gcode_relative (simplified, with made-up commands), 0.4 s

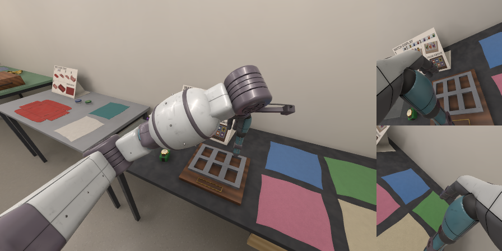R 537 -636 1178, 0 0 -100, 100 0 0, 119, tips 21 -13 152, 30 130 154, 6 130 155. L 638 -79 1135, 0 0 -100, -100 0 0, 119, tips 21 14 152, 30 -130 154, 6 -130 154. Base. Head 10 35. Camera 188 13 1486, 81 14 -57, 17 -98 0

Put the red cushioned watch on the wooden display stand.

M100 (base) 20.0 33.4 -1.3
